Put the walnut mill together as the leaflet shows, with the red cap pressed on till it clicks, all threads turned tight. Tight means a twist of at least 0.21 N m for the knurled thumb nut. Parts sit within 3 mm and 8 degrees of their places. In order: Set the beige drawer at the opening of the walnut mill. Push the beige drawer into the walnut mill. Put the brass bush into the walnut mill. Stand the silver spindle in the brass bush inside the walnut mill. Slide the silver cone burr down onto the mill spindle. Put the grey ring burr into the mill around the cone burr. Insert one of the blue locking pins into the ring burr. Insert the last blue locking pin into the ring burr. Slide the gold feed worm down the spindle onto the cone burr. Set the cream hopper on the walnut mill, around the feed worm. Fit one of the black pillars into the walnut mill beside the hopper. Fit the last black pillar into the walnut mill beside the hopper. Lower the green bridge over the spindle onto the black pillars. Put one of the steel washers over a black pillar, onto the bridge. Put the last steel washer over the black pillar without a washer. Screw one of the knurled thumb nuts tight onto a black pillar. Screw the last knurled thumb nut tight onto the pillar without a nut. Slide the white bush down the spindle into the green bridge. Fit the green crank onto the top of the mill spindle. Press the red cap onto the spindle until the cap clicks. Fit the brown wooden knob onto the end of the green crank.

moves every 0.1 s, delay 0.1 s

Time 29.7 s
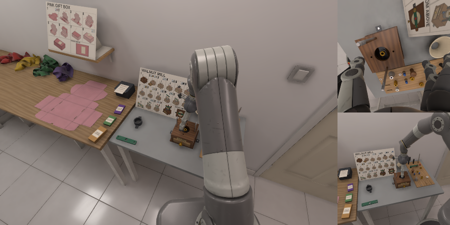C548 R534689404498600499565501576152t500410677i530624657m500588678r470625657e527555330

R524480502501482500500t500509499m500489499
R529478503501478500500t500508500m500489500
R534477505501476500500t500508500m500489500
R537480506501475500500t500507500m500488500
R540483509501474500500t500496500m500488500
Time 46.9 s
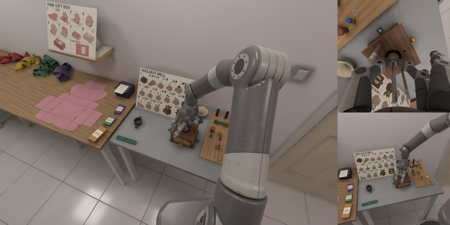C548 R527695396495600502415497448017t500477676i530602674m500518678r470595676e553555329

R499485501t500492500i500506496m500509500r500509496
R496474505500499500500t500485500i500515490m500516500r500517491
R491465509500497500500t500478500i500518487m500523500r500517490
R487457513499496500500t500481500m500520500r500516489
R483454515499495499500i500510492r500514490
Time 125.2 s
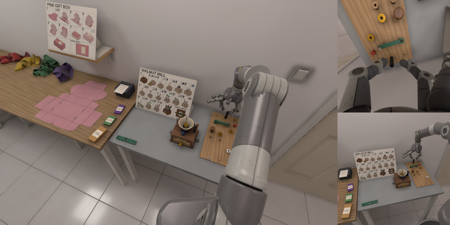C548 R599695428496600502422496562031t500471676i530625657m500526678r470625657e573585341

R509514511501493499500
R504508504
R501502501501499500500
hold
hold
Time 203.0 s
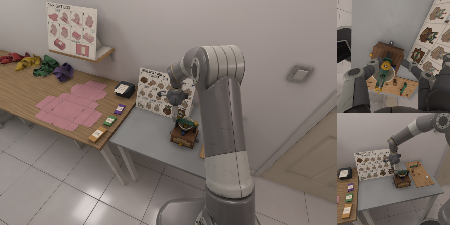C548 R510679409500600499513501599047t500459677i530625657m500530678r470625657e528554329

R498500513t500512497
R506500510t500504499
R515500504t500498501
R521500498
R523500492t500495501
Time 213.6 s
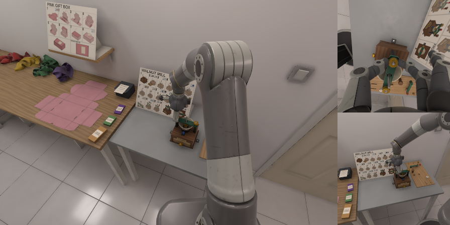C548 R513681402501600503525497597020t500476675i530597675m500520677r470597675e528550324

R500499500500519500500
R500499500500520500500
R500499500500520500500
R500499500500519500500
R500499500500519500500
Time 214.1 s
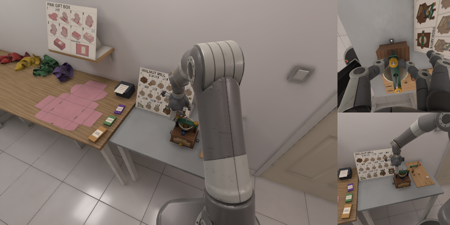C548 R513681402502600503558497581021t500476675i530594676m500520677r470595676e524550324

R501499500500520500500
R502500499499520499500
R502500498499520499500
R503500497500520500500
R502500497500518500500
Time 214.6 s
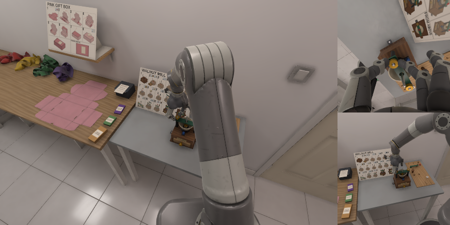C548 R513680402503600502584496555020t500477675i530594676m500520677r470595676e520551323

R501500499500511500500
R501500499
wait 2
Rt500511497m500483494
Rt500499500m500499500
Rt500499500m500501500
Rt500498500m500502500
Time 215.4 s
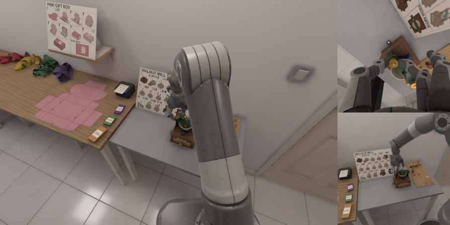C548 R513680402503600502590496543022t500476675i530594676m500521678r470595676e518551323

Rt500497500m500503500
Rt500497500i500502499m500504500r500502499
Rt500497500i500504498m500504500r500504498
Ri500512494r500512494
Ri500516492m500502500r500517491
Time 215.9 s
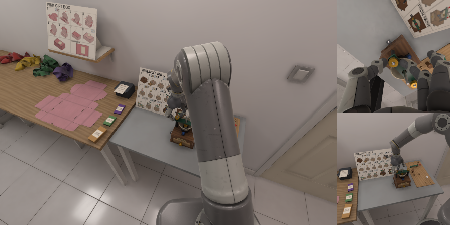C548 R513680402503600502590496543032t500471675i530596675m500526678r470597675e518551323

Rt500499500i500520488r500516490
Rt500499500m500501500r500516489
Ri500513490r500512490
Rr500509493
Ri500506495
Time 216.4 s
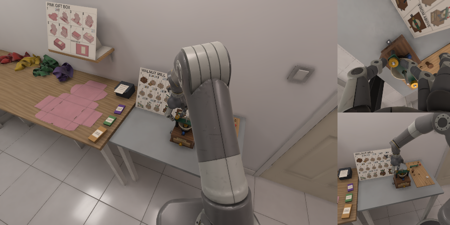C548 R513680402503600502590496543034t500470676i530620661m500528678r470621660e518551323

Rr500505496
R500500500500489500500t500498500m500501500r500502498
R500500500500470500500
R501500500500457500500m500501500r500502498
R501500500500453500500
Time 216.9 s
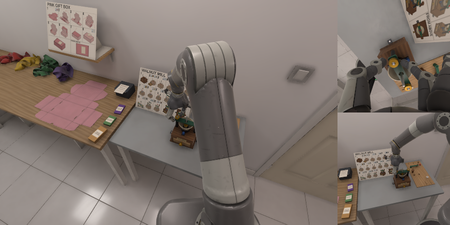C548 R513680402503600503573496568037t500469676i530624657m500529678r470622660e520550323

R500500500500453500500
R500499500500453500500
R500499500500452500500
R500500500500452500500
R500500500500464500500
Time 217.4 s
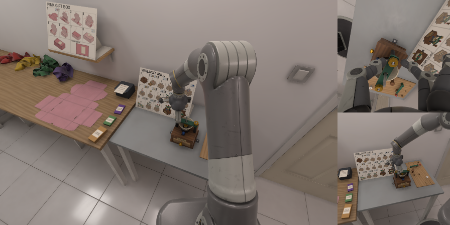C548 R513680402500600504490496599037t500468676i530624657m500529678r470623659e530549324

R500500500500483500500
hold
R500500500
hold
Rt500508500m500492500r500502498
Rt500511500m500488500
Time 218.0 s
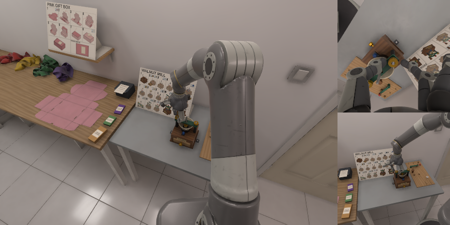C548 R513680402499600504466496594037t500468676i530624657m500529678r470623659e534550325

Rt500511500m500489500
Rt500502500m500497499
Rt500509496i500495504m500486493r500500499
Rt500517493i500493506m500473487r500496503
Rt500521490i500492506m500469484r500493505
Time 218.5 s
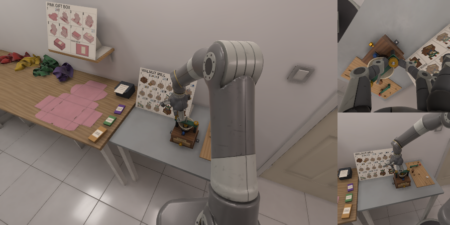C548 R513680402499600504467496594022t500475676i530622659m500521677r470620661e534550325

Rt500520491i500492506m500470485r500494505
R500499500500505500500t500522491i500492506m500468485r500496503
R500499500500512500500i500492505r500498501
R500499500500517500500i500492505r500498501
R500499500500519500500i500492505r500498501
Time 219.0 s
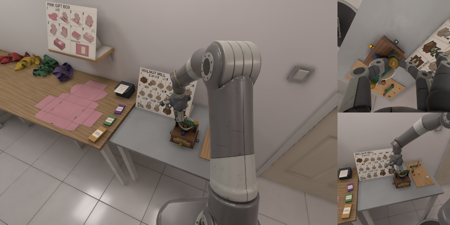C548 R513681402499600504478496598021t500476675i530609668m500520677r470609670e533550325

R500499500500519500500i500492505r500495503
R500499500500519500500i500492505r500495503
R500499500500520500500i500492504r500495503
R500499500500520500500
R500499500500519500500i500496502r500497501
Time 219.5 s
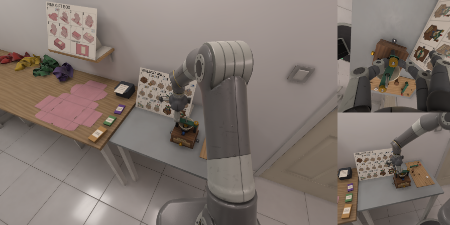C548 R513681402501600503515497599020t500476675i530598675m500520677r470604673e529550324

R501499500500519500500
R502500500500520500500i500498501r500497501
R504500499500520500500r500496502
R503500499500520500500r500495502
R503500499500520500500
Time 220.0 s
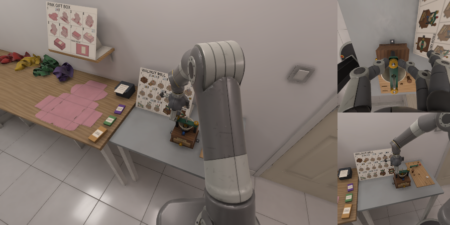C548 R513680402501600503549497587020t500476675i530595677m500520677r470599675e525550324

R502500499500515499500e498500500
hold
R502500499500502500500
hold
hold
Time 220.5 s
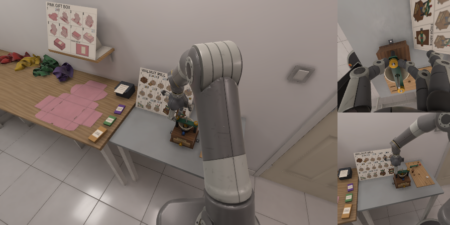C548 R513680402502600503563496577020t500476675i530594677m500520677r470595676e523550324

R500500500
hold
hold
hold
R500500500500500500500
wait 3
Rt500515495m500477491r500499500
Rt500504499m500493498r500499500
Rt500499500m500501500r500501500
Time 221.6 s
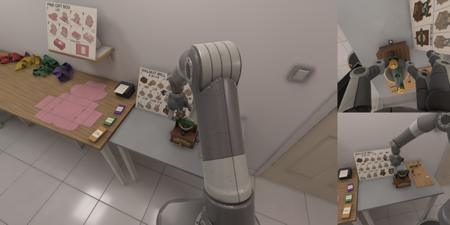C548 R512680403502600503564496577021t500476675i530594677m500520678r470594676e523550324

Rt500498500m500502500r500501500
Rt500497500m500503500
Rt500496500i500502499m500504500r500501499
Rt500494500i500516492m500506500r500515492
Rt500496500i500522487r500520489
Ri500522486r500519488
Ri500515489r500514489
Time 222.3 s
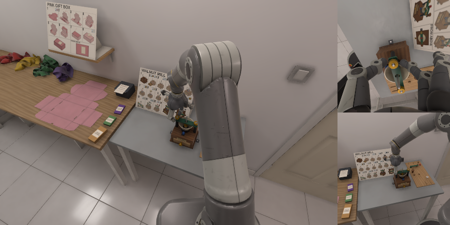C548 R512681403502600503564496577034t500470675i530611668m500528678r470611668e523550324

Ri500509492r500510492
Ri500505495r500508494
Ri500503497
Ri500503497r500501499
Ri500503497
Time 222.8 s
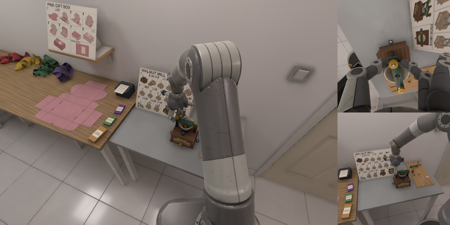C548 R512681403502600503564496577035t500469675i530620661m500528678r470625657e523550324

R501500499500497500500t500499500i500503497m500501500r500501499
R502500499499484500500i500503497r500503497
R503500498499472500500i500503497
R502500499500467500500i500503497
R501499499500467500500
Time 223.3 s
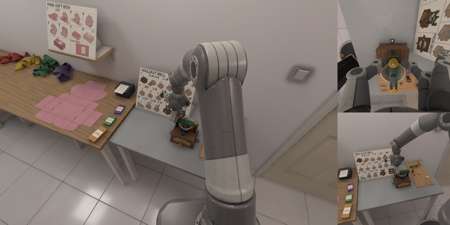C548 R513681402501600503538497592037t500469675i530617664m500529678r470622659e526550324

R500499500500467500500i500505496
R500500501500467500500i500506495
R501500500500467500500
R500500500500470500500i500505496
R500500500500483500500i500505496
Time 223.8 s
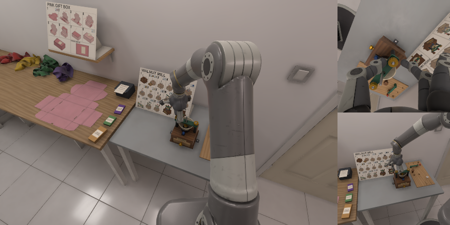C548 R513680402499600503476497597037t500469675i530619662m500529678r470622659e533550325

R500500500500495500500i500505496
Ri500503497
hold
Rt500504500m500496500r500502498
Rt500511500m500489500
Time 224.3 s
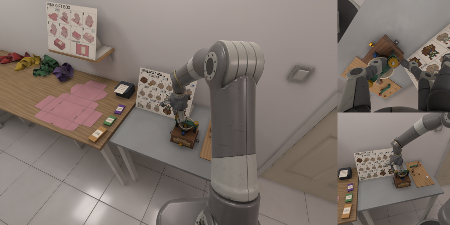C548 R513681402499600503467496594037t500469675i530624658m500529678r470622659e534550325

Rm500489500
Rt500501500m500499500
Rt500505498i500497502m500492496r500502498
Rt500513494i500493506m500479490r500498501
Rt500521491i500492506m500469485r500495504
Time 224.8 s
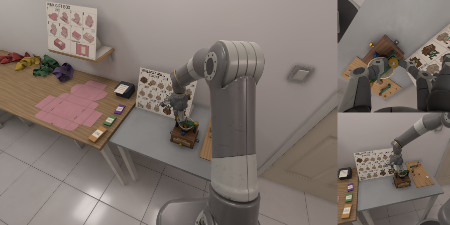C548 R513681402499600503467497594024t500474676i530623658m500522677r470621661e534550325

Ri500492506r500493505
R500499501500502500500t500521492i500492506m500469487r500495504
R500499501500509500500i500492505r500496502
R500499500500516500500i500492505r500499501
R500499500500519500500i500492505m500470486
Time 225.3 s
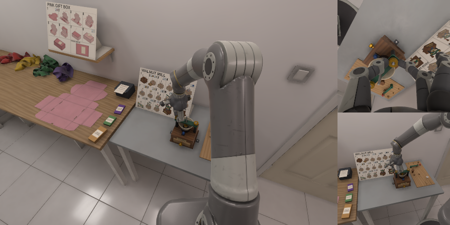C548 R513681402499600503476497597021t500475675i530610668m500520677r470609670e534550325

R500499500500519500500i500492505r500495503
R500499500500519500500i500492504r500497502
R501499500500519500500i500492504
R500500500500519500500i500493504r500498501
R500500500500519500500i500495503r500499500
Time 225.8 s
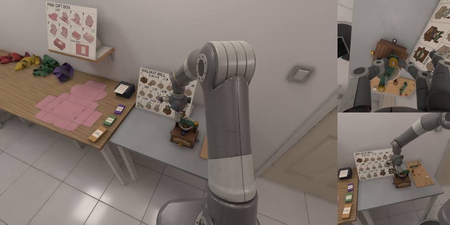C548 R513681402500600503512497599020t500476675i530599674m500520677r470606671e530550324

R500500500500520500500
R500500500500520500500r500498501
R502500500500520500500r500495502
R503500499500520500500
R504500499500519499500r500496502
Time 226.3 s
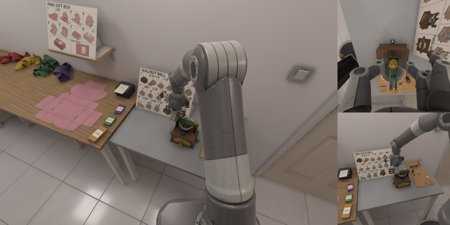C548 R513681402501600503546497588020t500476675i530595676m500520677r470601674e526550324

R503500499500520499500r500495502
R502500499500520500500
R502500499500519500500
R503500498500519500500
R503500497499520500500
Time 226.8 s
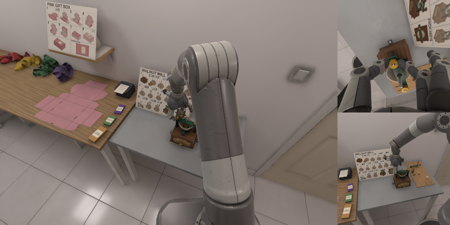C548 R513680403502600503575496566019t500477675i530595676m500520677r470595676e522550323

R503500497499520500500
R503500496499518500500
R504500495499511499500
hold
hold
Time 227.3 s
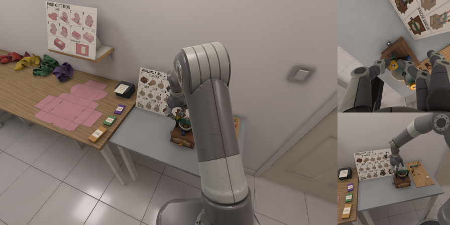C548 R513680403503600502590496543017t500478675i530595676m500519677r470595676e518551323

R504501493t500513495m500479491
Rt500504499m500494498
Rt500499500m500501500
Rt500498500m500502500
R503500495t500497500m500502500
R502498498500500500500t500497500i500502499m500503500r500502499
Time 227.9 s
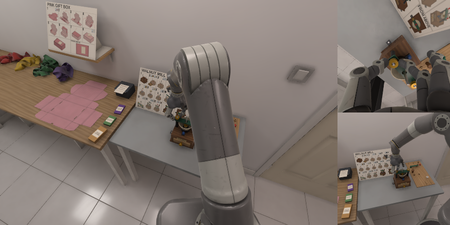C548 R513681402503600501590496543024t500475675i530595676m500522678r470595676e518551324

R501493499t500494500i500515492m500507500r500515492
R503487499t500493500i500519489r500517491
R512481495500498500500t500495500i500519488r500516490
R524478490500495500500t500498500i500516489r500515489
R535478485500493500500i500512491r500513490
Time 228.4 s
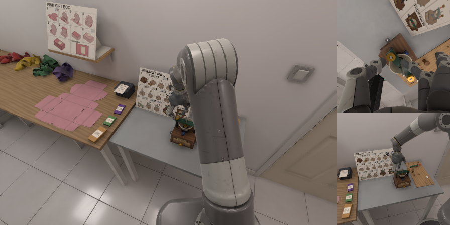C548 R517674401503600502589496545038t500468675i530614665m500529678r470612666e520548320

R542482483499493500500r500509493
R545497482499493500500i500503497r500505496
R546513482500493500500i500501499
R546522483500493500500i500501499
R545524484499493500500i500504497
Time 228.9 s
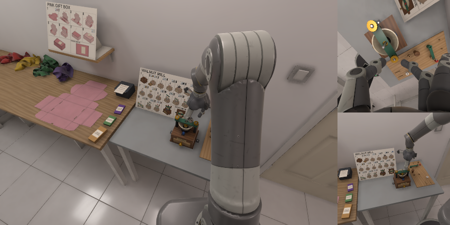C548 R541672391503600503582496557038t500468675i530622660m500530678r470624657e531541313

R544524484499493500500
R544524483500493499500i500502498
R543525482501493499500
R543526482500494500500
R541528482500494500500e530509508
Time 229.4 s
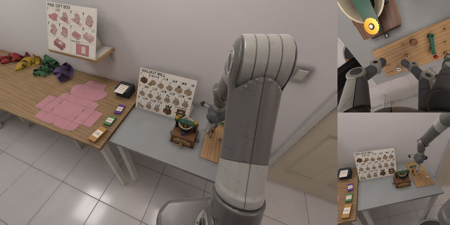C548 R565686381503600503574496568038t500468675i530625656m500530678r470624657e542543316

R539530481500493500500
R536532479500493500500
R533534479501493499500
R529532481501494499500
R524528483500495500500
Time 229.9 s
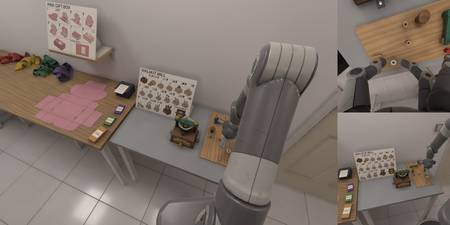C548 R585704370502600503564496577038t500468675i530625656m500530678r470624657e559550321

R516523489500497500500
R508517495
R502509498
hold
hold
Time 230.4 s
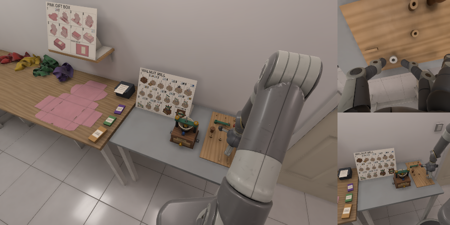C548 R591713366502600503561496579038t500468675i530625656m500530678r470624657e568556324

hold
R501505501
R501510500
R501511500
R501509500
